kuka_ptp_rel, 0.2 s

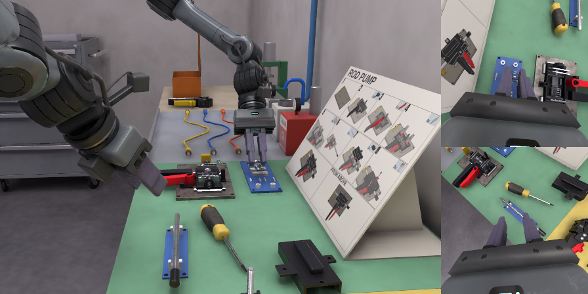R joints 52 86 -121 130 7 -14 -135, 266 -252 145, 42 49 -76, 76 -65 0, 36. L joints 53 30 -88 69 -41 11 -150, 494 63 61, 0 -64 -77, -100 0 0, 17. Torso joints 508. Base. Camera 328 -848 388, 8 95 -31, 100 -9 0

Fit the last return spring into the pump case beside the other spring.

R: PTP_REL {A1 0.15, A2 -0.19, A3 0.14, A4 -0.10, A5 -0.14, A6 -0.07, A7 0.22}
L: PTP_REL {A1 -2.70, A2 5.21, A3 0.59, A4 11.36, A5 1.73, A6 -5.81, A7 2.51}
L: GRIP(0.0)
